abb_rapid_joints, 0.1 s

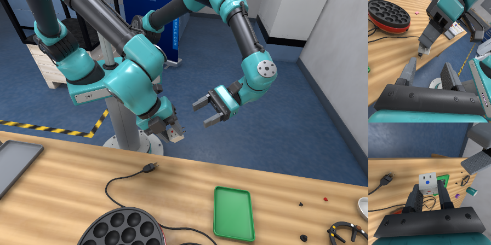R joints -20 46 88 8 29 -147, 706 11 165, 26 48 -84, 28 79 54, 34. L joints 2 50 71 52 77 79, 697 119 184, -8 -94 -33, -96 -1 27, 56. Camera 1034 -163 565, -60 39 -69, 50 86 5
T_ROB_R: MoveAbsJ [-20.3,45.9,88.0,7.7,28.7,-147.4], vmax, fine, tool0;
T_ROB_R: g_MoveTo 34.2;
T_ROB_L: MoveAbsJ [2.1,50.1,71.0,52.3,76.6,79.4], vmax, fine, tool0;
T_ROB_L: g_MoveTo 56.0;

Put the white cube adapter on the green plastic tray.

T_ROB_R: MoveAbsJ [-19.5,44.3,88.8,18.0,26.0,-158.2], vmax, fine, tool0;
T_ROB_R: g_MoveTo 26.0;
T_ROB_L: MoveAbsJ [1.0,54.9,65.9,53.9,81.1,77.0], vmax, fine, tool0;
